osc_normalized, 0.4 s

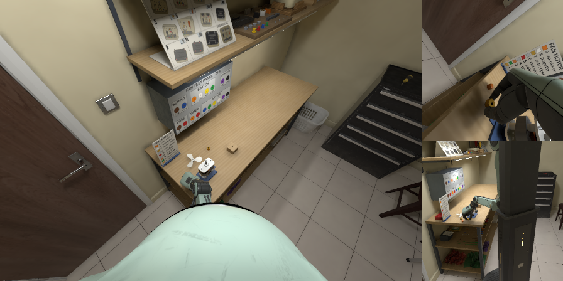R 489 152 35, 30 -17 -94, 47 88 -1, 7, tips 20 38 149, 21 75 151, 9 54 76, -13 52 68. Base. Head 5 52. Camera 105 7 978, 61 5 -79, 9 -100 0

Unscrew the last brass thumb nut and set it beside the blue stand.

[-0.003, 0.000, -0.079, 0.003, 0.000, 0.008, 1.00, 0.000, 0.000, 0.000, 0.000, 0.000, 0.000, 0.000, 0.000, 0.000, 0.000, 0.000, 0.000, 0.000, 0.000, 0.000, 0.000, 0.000]
